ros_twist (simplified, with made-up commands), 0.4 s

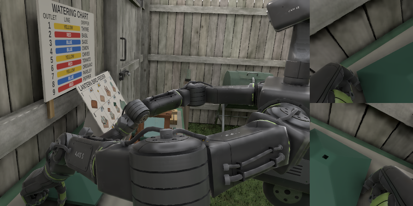R 546 180 847, -6 20 -98, 96 27 0, 27, tips 13 17 124, 15 76 125, 6 43 74, -10 40 66, -21 39 60. L 550 385 847, 6 -21 -98, -96 -28 0, 28, tips 14 -17 124, 15 -76 125, 6 -44 75, -10 -40 66, -21 -39 60. Base. Camera 76 751 1271, 43 -87 -26, -89 -45 4

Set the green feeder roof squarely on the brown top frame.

right_twist: {linear: {x: 0.001, y: 0.004, z: 0.049}, angular: {x: 0.18, y: 0.06, z: -0.01}}
right_gripper: {position: 0.027}
right_thumb: {thumb_x: 0.003, thumb_y: -0.001, thumb_z: 0.000}
right_index: {index_x: 0.000, index_y: 0.000, index_z: 0.000}
right_middle: {middle_x: 0.000, middle_y: 0.000, middle_z: 0.000}
right_ring: {ring_x: 0.000, ring_y: 0.000, ring_z: 0.000}
right_little: {little_x: 0.000, little_y: 0.000, little_z: 0.000}
left_twist: {linear: {x: 0.003, y: -0.001, z: 0.048}, angular: {x: -0.17, y: -0.04, z: 0.01}}
left_gripper: {position: 0.027}
left_thumb: {thumb_x: 0.002, thumb_y: -0.002, thumb_z: 0.000}
left_index: {index_x: 0.000, index_y: 0.000, index_z: 0.000}
left_middle: {middle_x: 0.000, middle_y: 0.000, middle_z: 0.000}
left_ring: {ring_x: 0.000, ring_y: 0.000, ring_z: 0.000}
left_little: {little_x: 0.000, little_y: 0.000, little_z: 0.000}
cmd_vel: {linear: {x: 0.000, y: 0.000}, angular: {z: 0.000}}
